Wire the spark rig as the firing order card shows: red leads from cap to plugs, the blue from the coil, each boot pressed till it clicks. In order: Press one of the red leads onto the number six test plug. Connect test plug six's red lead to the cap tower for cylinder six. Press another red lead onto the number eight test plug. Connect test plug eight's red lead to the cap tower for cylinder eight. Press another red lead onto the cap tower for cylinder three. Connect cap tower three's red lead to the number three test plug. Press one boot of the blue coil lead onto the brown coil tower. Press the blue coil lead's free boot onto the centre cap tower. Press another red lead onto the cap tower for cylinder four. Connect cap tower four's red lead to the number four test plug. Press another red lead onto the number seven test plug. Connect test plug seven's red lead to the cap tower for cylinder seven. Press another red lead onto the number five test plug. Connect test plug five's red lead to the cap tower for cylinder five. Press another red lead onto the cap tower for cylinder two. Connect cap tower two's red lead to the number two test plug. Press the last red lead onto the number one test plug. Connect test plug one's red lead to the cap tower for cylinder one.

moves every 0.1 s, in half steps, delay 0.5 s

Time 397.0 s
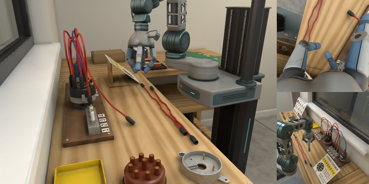C521 R500568493498599484400499505024t500478657i624500639m500521657r376500638e545483561

R511506417523446489500e457540381
R511506413523448489500e464540373
R513508403522448490500
R516508395523448491500
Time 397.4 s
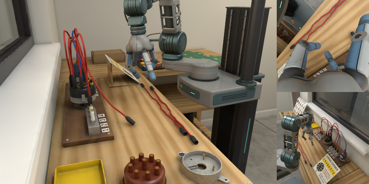C521 R502568479509600501406509466024t500478657i624500639m500521657r376500638e532485541

R519506387519450493500
R517506388516454497500
R503512405509468500500
R483520433504482503500
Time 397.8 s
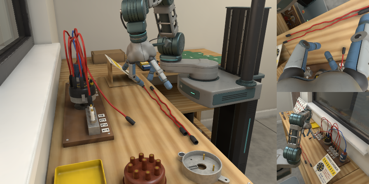C521 R504569464513597520425523438024t500478657i624500639m500521657r376500638e523493516

R457526470
R439530498
R432530515
R438528519
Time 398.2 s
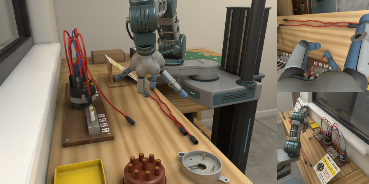C521 R508571441508592538453537420024t500478657i624500639m500521657r376500638e521503485

R450524515
R464518513
R479510508
hold
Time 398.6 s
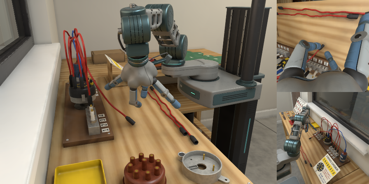C521 R498577433504591540460538417024t500478657i624500639m500521657r376500638e517514475

hold
hold
R503516505500498500500
R505532511499496498500
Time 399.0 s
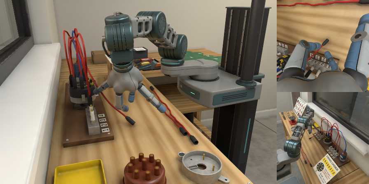C521 R488581437504592540460538417024t500478657i624500639m500521657r376500638e510520476

R506546513498494496500
R509550514
R505546511501498497500
R502536508
R501528506
